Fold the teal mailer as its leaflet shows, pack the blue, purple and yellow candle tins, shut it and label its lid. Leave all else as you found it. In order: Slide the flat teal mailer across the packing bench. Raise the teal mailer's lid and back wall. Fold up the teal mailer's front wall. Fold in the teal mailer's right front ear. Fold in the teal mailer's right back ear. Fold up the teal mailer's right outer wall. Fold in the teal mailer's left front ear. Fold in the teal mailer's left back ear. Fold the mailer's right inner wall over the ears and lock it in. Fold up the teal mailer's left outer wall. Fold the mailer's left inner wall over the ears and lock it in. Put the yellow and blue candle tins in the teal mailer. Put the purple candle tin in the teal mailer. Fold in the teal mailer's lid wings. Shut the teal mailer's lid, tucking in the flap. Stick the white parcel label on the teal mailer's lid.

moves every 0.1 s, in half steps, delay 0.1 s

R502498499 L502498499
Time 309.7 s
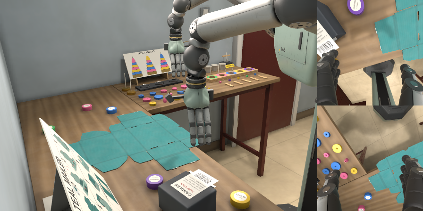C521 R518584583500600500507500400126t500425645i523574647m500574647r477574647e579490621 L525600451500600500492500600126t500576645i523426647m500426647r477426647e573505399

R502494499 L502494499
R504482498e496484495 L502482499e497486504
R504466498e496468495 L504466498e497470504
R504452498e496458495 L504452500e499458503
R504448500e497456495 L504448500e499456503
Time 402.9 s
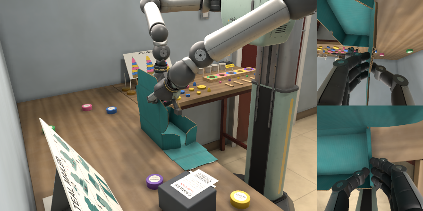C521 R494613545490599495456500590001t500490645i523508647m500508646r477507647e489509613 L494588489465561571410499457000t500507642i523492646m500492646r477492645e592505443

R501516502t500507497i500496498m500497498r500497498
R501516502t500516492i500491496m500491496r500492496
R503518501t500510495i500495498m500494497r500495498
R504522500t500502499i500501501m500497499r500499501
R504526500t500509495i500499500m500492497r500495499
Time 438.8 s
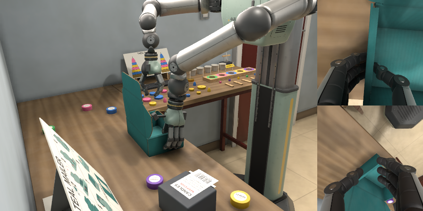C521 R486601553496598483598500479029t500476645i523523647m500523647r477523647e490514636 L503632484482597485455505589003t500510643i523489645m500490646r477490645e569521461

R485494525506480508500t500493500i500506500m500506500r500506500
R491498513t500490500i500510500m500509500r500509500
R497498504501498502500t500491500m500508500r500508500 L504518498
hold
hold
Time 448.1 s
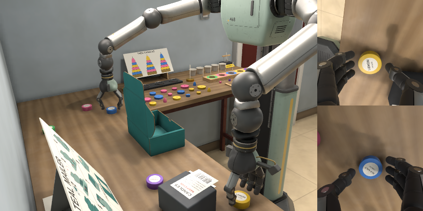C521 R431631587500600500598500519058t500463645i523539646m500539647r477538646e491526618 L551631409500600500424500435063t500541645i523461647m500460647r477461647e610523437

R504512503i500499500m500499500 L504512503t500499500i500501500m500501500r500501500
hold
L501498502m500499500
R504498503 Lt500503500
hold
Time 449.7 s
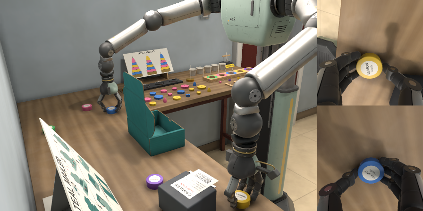C521 R430633587500600500598500519049t500468644i523527646m500535647r477527646e491528617 L551633409500600500424500435050t500532644i523473646m500465647r477471646e609524438

Lt500488498m500513498r500506499
Ri500497500 Lm500514498
Rt500513497m500487498r500496499
hold
R504496503 L503494501
R504478503 L501478502
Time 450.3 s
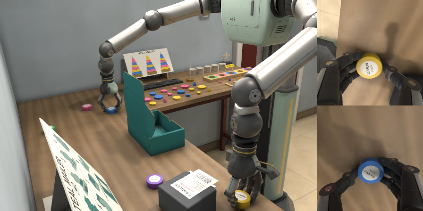C521 R430633587500600500598500519049t500467645i523526646m500534647r477526646e491528617 L551633409500600500424500435049t500532645i523475645m500466647r477472646e609524438

R504458503 L502458504
R507436501 L501436506e507466492
R517428499 L495428513e506460495
R540436481500496500500 L479440541500504500500
R567452464499492498500e495466531 L460460570502508499500
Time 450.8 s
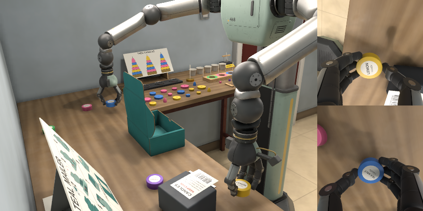C521 R432621587499600500598501519049t500467645i523526646m500534647r477526646e489520624 L551622410500600500424500435049t500532645i523475645m500466647r477472646e613517436

R585462451499490498500e499472527 L449474588502508499500
R593468445499490498500e502480519 L442480598501508502500
R599470442497488499500e496486506 L442482602501510502500
R598468441497488499500e497480493 L443482604503510501500
R591470440499490498500e496476473 L444482602502510499500
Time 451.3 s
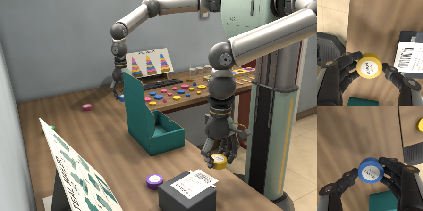C521 R456611572500600499596501529049t500467645i523526646m500534647r477526646e489511633 L536614435499600501419500442049t500532645i523475645m500466647r477472646e604514438

R588474432499488498500e496480458 L441482601500510500500
R574486419499488498500e498486435 L443482600501510502500
R559492404497490499500e502484411 L441482601503510501500e426472535
R553496396499490498500e508492399 L443482600503510501500e418466541
R550498395499488498500e514502398 L443480600501510502500e425480547
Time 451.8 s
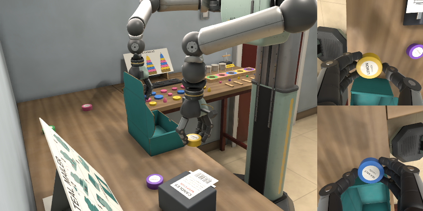C521 R475606550500600498593500538049t500467645i523526646m500534647r477526646e489506615 L520610462499600502414500450049t500532645i523475645m500466647r477472646e585510446

R542504401497490499500 L446482601501508502500e428492549
R530508409 L445484599500508500500e422482561
R518510430498498501500 L443494591500508500500e423486567
R511512453 L444502579e431502565
R501504475 L450504559
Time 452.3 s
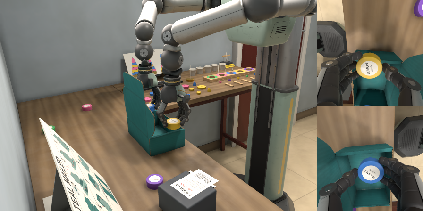C521 R483608526501600498590500543049t500467645i523526646m500534647r477526646e494509594 L505607487499600502410500456049t500532645i523475645m500466647r477472646e567507462

L466510540
L483506521501500502500
hold
hold
L504498498
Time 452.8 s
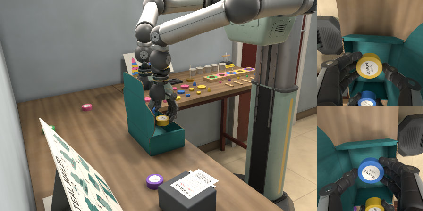C521 R483609524501600497590500543049t500467645i523526646m500534647r477526646e495509593 L498609495499600502410500456049t500532645i523475645m500466647r477472646e562509467

hold
hold
hold
R501496502
R501496502
hold
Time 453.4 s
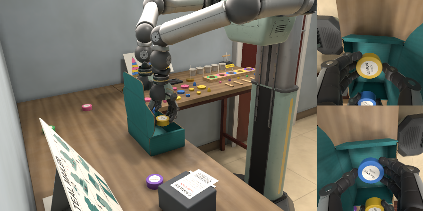C521 R483609524501600497590500543049t500467645i523526646m500534647r477526646e495509593 L498609495499600503410500456049t500532645i523475645m500466647r477472646e562509467

hold
R503512505 L502510504
R503528505500498500500 L503526505500498500500
R500548504 L502548504
R496560502500498500500 L498562501500498500500
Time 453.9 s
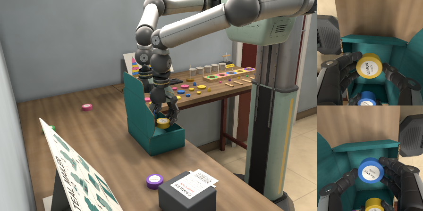C521 R483613524501600497590500544049t500467645i523526646m500534647r477526646e495511593 L498613495499600503410500456049t500532645i523475645m500466647r477472646e562510468

R496568500 L496568500
R496566497 L495566498
R499552498 L497552499
R500536500 L500536500
R501520502 L503522501
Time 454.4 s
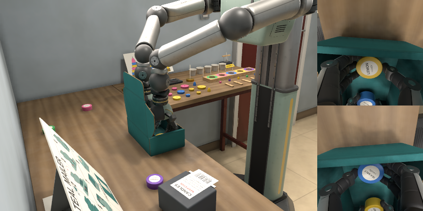C521 R481631524502600498589500545049t500467645i523526646m500534647r477526646e498522588 L496630495499600503411500455049t500532645i523475645m500466647r477472646e559522473

R504512503 L503512501
R503506501 L503504501
L503500501
hold
Rt500512498i500496499
Rt500509498i500497499m500490498r500497499 Lt500491498i500501500m500510498r500504499
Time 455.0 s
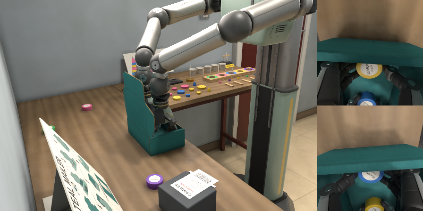C521 R481633524501600497589500545049t500467645i523526646m500534647r477526646e499524588 L496632495499600503411500455049t500532645i523475645m500466647r477472646e559523474

Rt500503500i500499500m500497500r500499500 Lt500497500i500501500m500503500r500501500
Rt500499500i500501500m500501500r500501500 Lt500501500i500499500m500499500r500499500
hold
Ri500502500m500501500r500501500 Lt500501500i500498500m500499500r500499500
Rt500499500m500501500r500501500 Lm500499500r500499500
Rt500497500i500503500m500503500r500503500 Lt500503500i500497500m500497500r500497500
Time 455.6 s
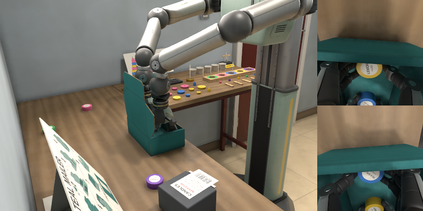C521 R481633524501600497589500545053t500466645i523528646m500536647r477528646e499524588 L496632495499600503411500455053t500535645i523474645m500464647r477471646e559523474

Rt500494500i500507500m500505500r500508500 L503498501t500505500i500492501m500496500r500493500
Rt500495500i500508500m500504500r500508500 Lt500504500i500491501
Rt500498500m500501500 Lm500499500r500495500
Rm500499500r500503500 Li500496500m500501500
Rm500498500 Lm500502500
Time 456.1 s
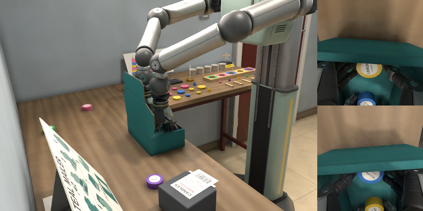C521 R482633524501600497589500545061t500461645i523536646m500540647r477536646e499524588 L496632495499600503411500455060t500538645i523464646m500460647r477464646e559523474

Rm500497500
Ri500501501
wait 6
R503484501 L503484501
R504468503 L503466501
R506448504 L505444502
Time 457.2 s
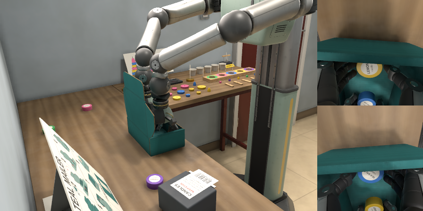C521 R482631523501600497589500545058t500461645i523537647m500537647r477536646e498522589 L496630495499600503411500455059t500539645i523463646m500462647r477463646e560521473

R509430505 L509428505
R510418506 L512416507
R511418510t500501500i500498500m500499500r500499500 L517416503500498500500t500502500i500498500m500499499r500498500
R509430524498508501500t500504499m500498499r500498500 L528434480500490500500e524460467
R508444540496516502500t500501500m500498500r500499500 L540456453499480503500m500499500e541474450
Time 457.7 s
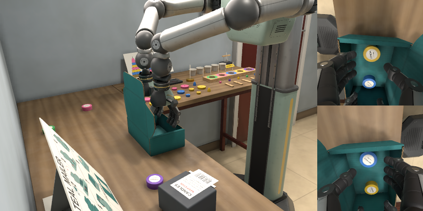C521 R484612525501600497590501544058t500462645i523537647m500537647r477536646e493511596 L499611495498600502411499454060t500539645i523463646m500462647r477463646e564510465

R504462560495524503500m500499500e479480572 L551476430499470503500t500504500i500496500m500497500r500496500e557488438
R501474572492530502500t500504500i500497499m500498500r500498500e479486587 L557488415500464504500t500502500i500498500m500499500r500498500e570494434
R499482578492534502500t500501500i500498500r500499500 L562496411500462504500t500505500i500495500m500496500r500495500
R498482580492534502500t500504500i500495500m500495500r500496500 L561496409500460504500t500502500i500499500m500499500r500498500
R501482581493534503500t500505500i500495500m500495500r500495500 L551496412500462504500t500504500i500496500m500496500r500496500
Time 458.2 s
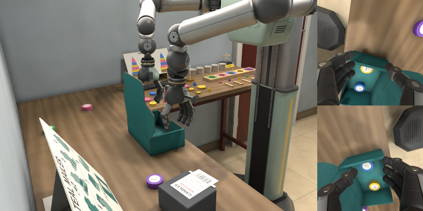C521 R484604543497600491598505519052t500464645i523534647m500534647r477534646e489507621 L513606474494600501430496429067t500543645i523458646m500459647r477458646e584508447

R501482577493532503500i500495500m500495500r500495500 L535496415498462505500t500504500i500496500m500495500r500496500
R499486563492526502500t500505500i500496500m500495500r500495500 L492498422498462505500t500504500
R500490547494520501500t500502500i500499500m500499500r500499500 L448500432500462504500
R499496527t500506499i500497500m500497500r500497500 L422502437500462504500m500499500
Rt500502500i500499500m500499500r500498500 L416504438498460505500
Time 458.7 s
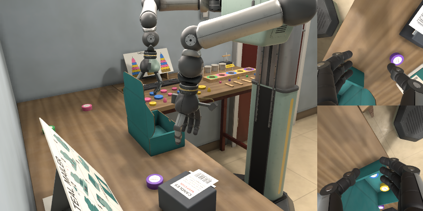C521 R484600559492599485600508495041t500470645i523528647m500528647r477529646e490507640 L511606452489599498460494409076t500547645i523455646m500454647r477455646e586510446

Rt500504499i500497499m500497499 L415504436498460505500
Rt500500501i500499500m500499500 L420506438498462505500e410510571
L442512452496470506500e425516566
Ri500501500m500501500 L461514468495478504500e445528561
L485514483
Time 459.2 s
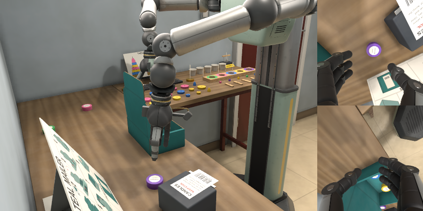C521 R483600559492599486600507495037t500472645i523526646m500526646r477527646e490507639 L491608437487599493489492401076t500547645i523455646m500454647r477454646e570513459

hold
hold
hold
hold
hold
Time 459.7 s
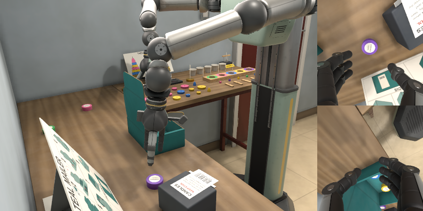C521 R483600559492599486600508495038t500472645i523527646m500527646r477527646e490507640 L489610435487599492494491401076t500547645i523455646m500454647r477454646e566516463

hold
L506498504
hold
hold
hold
L506518499t500499500i500501500m500501500r500501500
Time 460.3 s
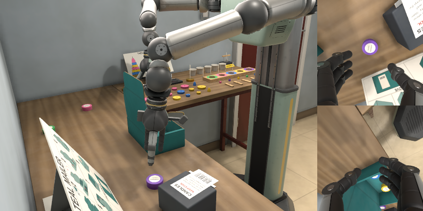C521 R483600559492599486600508495038t500472645i523527646m500527646r477527646e490507639 L489610435487599492494491401076t500547645i523455646m500454647r477454646e567515462

L508542498t500498500i500502500m500502500r500502500
L510562498t500499500i500501500m500501500r500501500
L507566497t500495500i500503500m500503500r500503500
L505560497t500498500i500503500m500503500r500503500
L504548500t500496500i500505500m500505500r500505500
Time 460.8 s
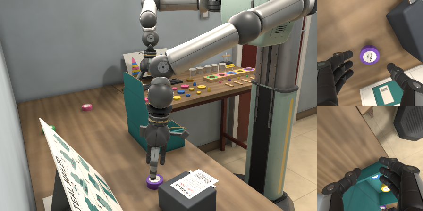C521 R483600559492599486600508495038t500472645i523527646m500527646r477527646e490507639 L490625434487599492494491401070t500544645i523457646m500457647r477457646e563526469

L506536504t500499500i500501500m500501500r500501500
L506522504t500496500i500502500m500502500r500502500
L506510504t500499500
Li500501500m500501500r500501500
Lt500494499i500504500m500504500r500504500
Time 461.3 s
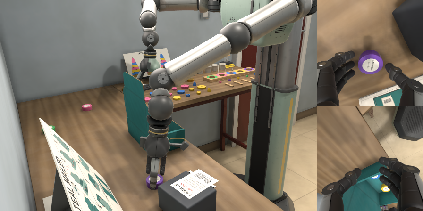C521 R483600559492599486600508495038t500472645i523527646m500527646r477527646e490507639 L490632434487599492494491401064t500541645i523461646m500460647r477460646e560533477

Lt500499500i500501500m500501500r500501500
Lt500497500i500502500m500502500r500502500
Lt500501500i500500501r500500501
Lt500496500i500503500m500503500r500503500
Lt500493500i500507500m500507500r500507500
Lt500490500i500506500m500510500r500510500
Lt500495500i500505500m500505500r500505500
Lt500501500i500505500m500499500r500505500
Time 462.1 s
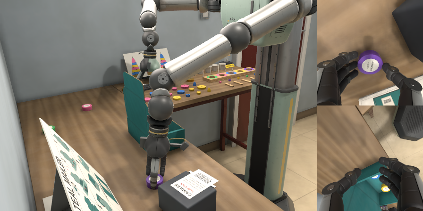C521 R483600559492599486600507495038t500472645i523527646m500527646r477527646e490507639 L490632434487599492494491401050t500534645i523468647m500467647r477469647e560533477

Lt500497500i500501500m500502500r500501500
Lt500492498i500503499m500506499r500503499
Lt500486497i500504499m500508499r500505499
Li500505499m500509498r500505499
Lt500487497i500505499m500512498r500505499
Li500505499m500513498
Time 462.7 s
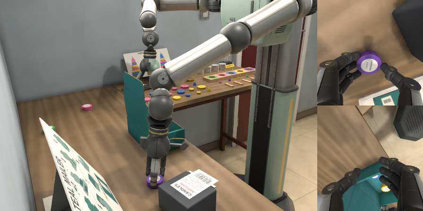C521 R483600559492599486600507495038t500472645i523527646m500527646r477527646e490507639 L490632434487599492494491401048t500531644i523472646m500466647r477475646e560533477

Lt500487497i500506499
Lm500513498
Li500505499
L508494503
L508480503
L508462503
L508442503
L508426503t500507502i500496501m500497501r500495501
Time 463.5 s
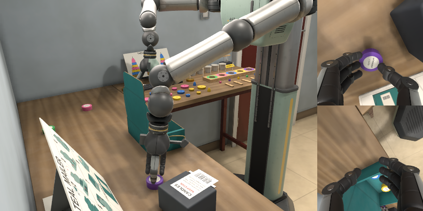C521 R483600559492599486600507495038t500472645i523527646m500527646r477527646e490507640 L490627434487599492494491401027t500521642i523476645m500476645r477477645e563526469

L508420503
L507436506r500496501
L504468505
L504492503
hold
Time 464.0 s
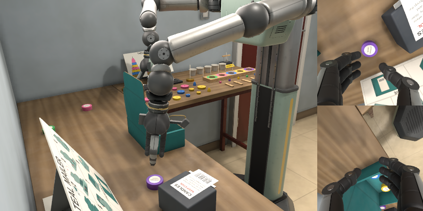C521 R483600559492599486600508495038t500472645i523527646m500527646r477527646e490507639 L490612434487599492494491401039t500529644i523472646m500472646r477473646e567518462

L503498501t500502500i500498500m500498500r500498500
L504500500501500502500
L507504501504500503500t500503500i500497500m500497500r500497500
L506508499506500504500t500504500i500497500m500497500r500497500
L504510498507500506500
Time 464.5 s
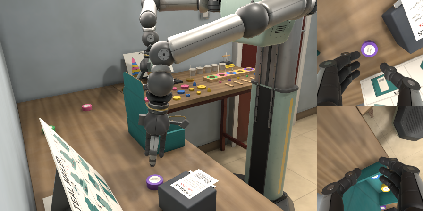C521 R483600559492599486600508495038t500472645i523527646m500527646r477527646e490507639 L490613434486599494494493400044t500531645i523470646m500470646r477470646e568519462

L504512498507500506500t500505500i500496500m500496500r500496500
L506512499506500504500t500503500i500498500m500498500r500497500
L506512499506500504500t500505500i500495500m500495500r500495500
L504516500504500505500t500502500i500498500m500498500r500497500
L505526502504500503500t500505500i500495500m500495500r500495500
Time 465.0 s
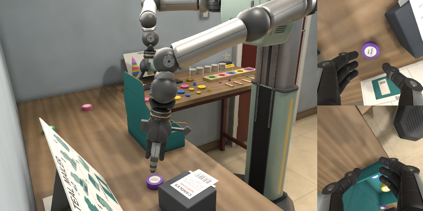C521 R483600559492599486600508495038t500472645i523527646m500527646r477527646e490507639 L490617433482598499495498400053t500536644i523465646m500465646r477465646e569522461

L505536502t500502500i500498500m500498500r500498500
L504540503t500505500i500495500m500495500r500496500
L505540502t500502500i500498500m500498500r500498500
L506538504501500502500
L506532504r500500501
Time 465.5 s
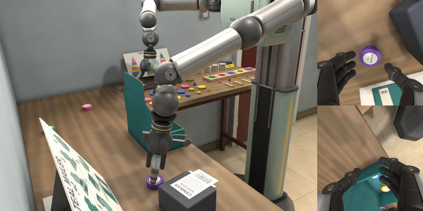C521 R483600559492599486600508495038t500472645i523527646m500527646r477527646e490507639 L490627432481598501494500400061t500540644i523461646m500461646r477461646e565529468

L506522504
L506514504r500501500
hold
hold
hold
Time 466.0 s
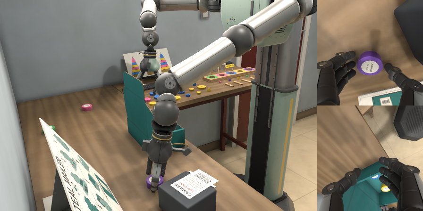C521 R483600559492599486600508495038t500472645i523527646m500527646r477527646e490507639 L490633432481598502494500400061t500540644i523461646m500461646r477462647e562535475

hold
Lt500499500i500501500m500501500r500501500
Lt500496500i500504500m500504500r500504500
Lt500492500i500508500m500508500r500508500
Lt500490500i500510500m500510500r500510500
Lt500495500i500505500m500505500r500505500
Lt500501500i500505500m500499500r500505500
Lt500498500i500500501m500502500r500501500
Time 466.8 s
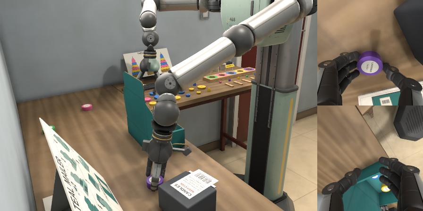C521 R483600559492599486600508495038t500472645i523527646m500527646r477527646e490507639 L490633432481598501494500400052t500535645i523471646m500465647r477472647e562535475

Lt500492499i500502500m500505499r500503499
Lt500486497i500505499m500509499r500505499
Lt500484496i500507498m500510498r500506498
Lt500485497i500507499m500513498r500506499
Lt500485497i500507499
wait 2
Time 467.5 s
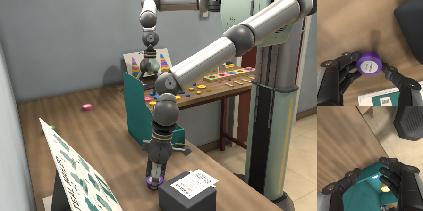C521 R483600559492599486600508495038t500472645i523527646m500527646r477527646e490507639 L490633432481598501494500400049t500532645i523473646m500465647r477475646e562535475

hold
L508482503e508482479
L509462505e518462454
L508436503e527450445
L507424506e524446451
L507418506
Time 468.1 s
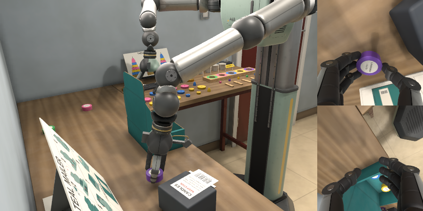C521 R483600559492599486600508495038t500472645i523527646m500527646r477527646e490507640 L490622432480598501495500400049t500532645i523473647m500465647r477475646e568524462

L510424511500504500500
L517436527499510498500
L533452546499520498500
L557472560499528498500
L577488565501532497500
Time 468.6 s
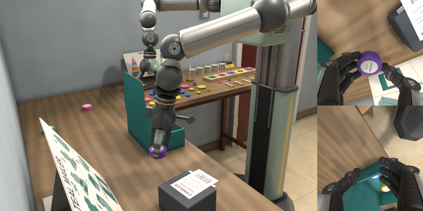C521 R483600559492599486600507495038t500472645i523527646m500527646r477527646e490507640 L497607441482598502481499402049t500532645i523473647m500465647r477475646e581513449

L586494566501534497500
L587496567501536497500e562486467
L583498569499536498500
L569496571498536496500
L533496580500536496500
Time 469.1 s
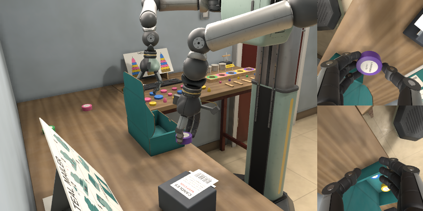C521 R484600559492599486600508495038t500472645i523527646m500527646r477527646e490507639 L519606459485599506451498413049t500532645i523473647m500465647r477475646e598510440

L493498588501536497500
L465498594501536497500
L453498597498536496500
L449496599498534496500e411492555
L451496598499534498500
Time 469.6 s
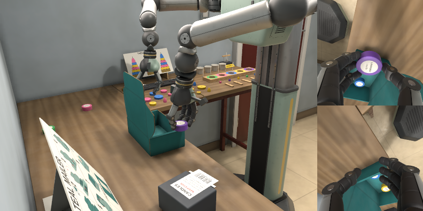C521 R483600559492599486600507495038t500472645i523527646m500527646r477527646e490507639 L511606483491599510425499434049t500532645i523473647m500465647r477475646e581509449

L452494595499534498500
L452496591499532498500
L450502581500524500500
L448510569500514500500
L458512551500506500500
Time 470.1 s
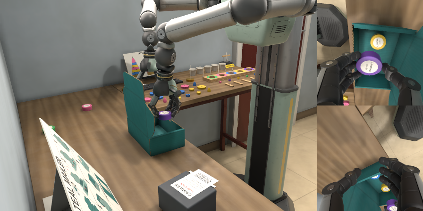C521 R483600559492599486600508495038t500472645i523527646m500527646r477527646e490507639 L497607506495599511411500454049t500532645i523473647m500465647r477475646e563510467

L470510534
L485504516
hold
hold
hold
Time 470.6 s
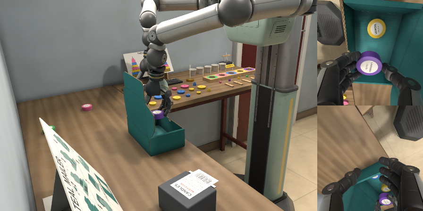C521 R483600559492599486600507495038t500472645i523527646m500527646r477527646e490507639 L492608511495599511411500455049t500532645i523473647m500465647r477475646e559511472

hold
hold
L502498499
L503498496
hold
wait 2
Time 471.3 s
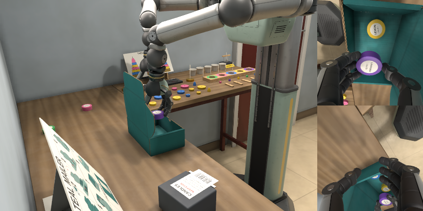C521 R483600559492599486600507495038t500472645i523527646m500527646r477527646e490507639 L492609511495599511411500455049t500532645i523473647m500465647r477475646e559511472

L501512497
L498528496
L498548496
L497562495
L495570494
